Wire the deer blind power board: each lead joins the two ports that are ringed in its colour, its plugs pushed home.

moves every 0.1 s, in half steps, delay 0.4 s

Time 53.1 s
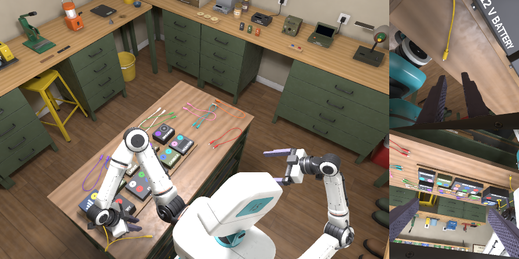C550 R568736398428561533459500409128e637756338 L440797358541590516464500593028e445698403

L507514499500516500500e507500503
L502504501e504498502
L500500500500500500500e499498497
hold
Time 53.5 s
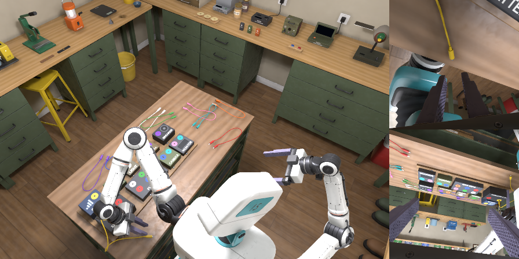C550 R568736398428562533459500409128e637756338 L447807357550587499501500600028e443705411

hold
L497524501500494496500e465536508
L497550501500488489500e434572514
L497560501499488488500e434580510
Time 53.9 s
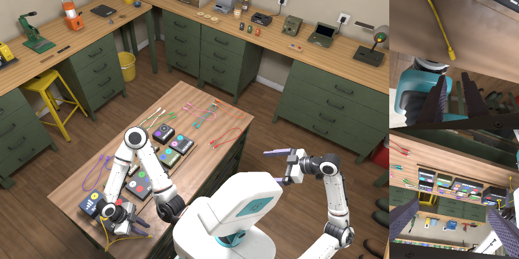C550 R568736398428561533459500409128e637756338 L448809356550587496508500600028e444705411

L498558499500490491500e447570507
L500548500e463554503
L500538500
L500528500
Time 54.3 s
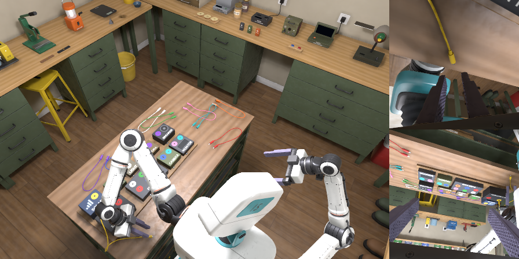C550 R568736398428561533459500409128e637756338 L447814356554584498504500600028e436713413

L500518500
L500508500
L500502500
hold
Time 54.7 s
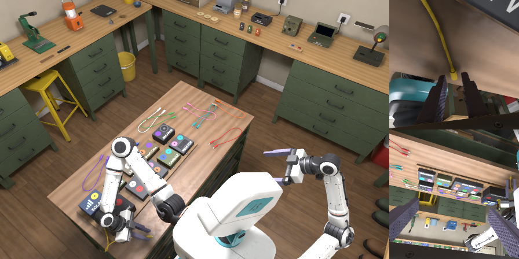C550 R568736398428561533459500409128e637756338 L447825356557582501499500600028e427725413

L500500500500500500472
hold
hold
hold
hold
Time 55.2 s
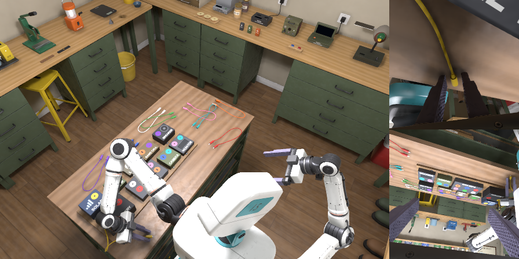C550 R568736398428561533459500409128e637756338 L447828356557582501499500600028e426726413

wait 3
L495472506499498502500
L489442515500494504500
L473424525500486515500
L458416536497478525500
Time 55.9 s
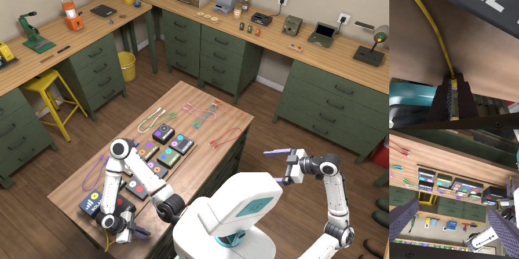C550 R568736398428561533459500409128e637756338 L447828356557582501499500600011e426726413

L451414546496474529500
L450418557496474529500
L458422569496472529500
L468422576494472528500
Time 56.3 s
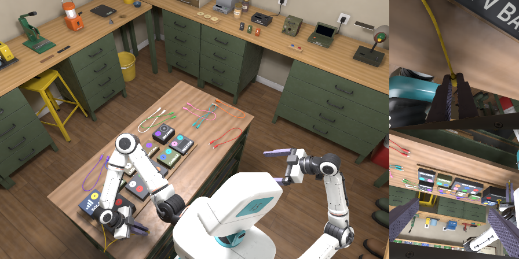C550 R568736398428562533459500409128e637756338 L444817359552586503494500600011e434719415

L482424579491472529500
L492426575488470532500
L494428561485466533500
L487432549483464532500
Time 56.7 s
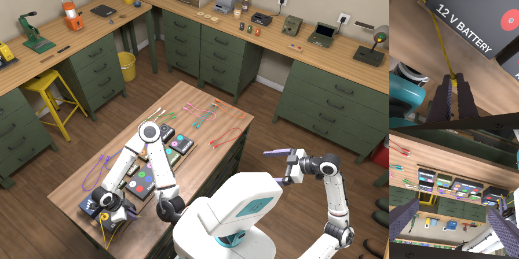C550 R568736398428562533459500409128e637756338 L433798372529595508474500596011e458711423

L459440547482468531500e549562513
L430450552481470529500e515542511
L414456553480470526500e483534514
L409460551478470525500
